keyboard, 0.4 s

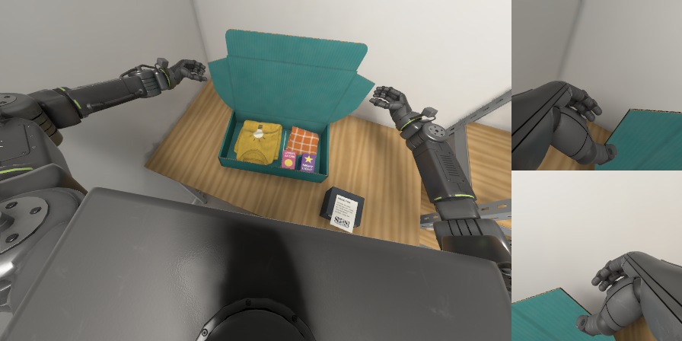R 409 426 467, -82 10 56, 56 -1 83, 43, tips 13 12 105, 18 67 105, 4 68 105, -10 68 102, -23 69 92. L -192 425 576, 88 43 21, 22 1 -97, 42, tips 12 -13 105, 18 -67 105, 4 -67 105, -10 -67 102, -23 -69 92. Base. Camera 1490, 0 91 41, 100 0 0

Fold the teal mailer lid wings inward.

R> a38 w13 q4 x6 index 0 -1 0 middle 0 -1 0 ring 0 -1 0 little 0 -2 0 L> d40 s2 e4 x4 thumb 0 3 0 index 0 1 0 middle 0 1 0 ring 0 1 0 little 0 2 0
